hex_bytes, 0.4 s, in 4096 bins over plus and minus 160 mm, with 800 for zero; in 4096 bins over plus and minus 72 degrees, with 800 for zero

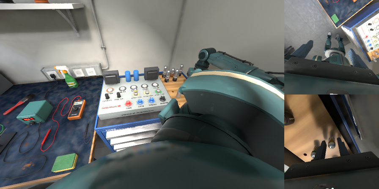R 336 404 495, 0 100 0, 99 0 -17, 35. L -344 -33 25, 0 100 0, 65 0 76, 110. Base. Head -49 44. Camera 457, 0 70 71, 100 0 0

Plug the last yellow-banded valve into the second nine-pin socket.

80080080C800800800FFF800800800800800800000800800800800800
